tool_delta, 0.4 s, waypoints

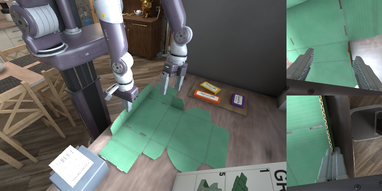R -76 435 410, 0 100 0, -86 0 51, 2. L 118 374 466, -12 97 -21, 81 22 54, 82. Base. Camera 497, -1 66 75, 100 2 0

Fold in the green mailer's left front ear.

R500500501500500500498 L558491501496508536494 B500500500
